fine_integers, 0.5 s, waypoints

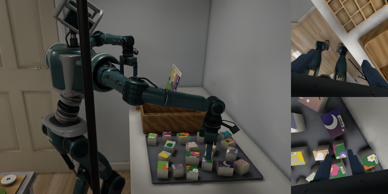R 195 -716 78, 0 0 -100, -89 -46 0, 38. L 350 -40 231, 0 0 -100, 0 -100 0, 110. Base. Camera -568 -1120 630, 66 67 -35, 71 -70 1
19467,-71593,7759,26839,-16243,4,3754,34975,-4013,23139,31403,10,-5,11000,0,0,0

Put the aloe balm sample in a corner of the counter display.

19329,-71608,4346,26765,-16355,-12,3754,34976,-4016,23138,31403,12,-6,11000,-8,27,-1
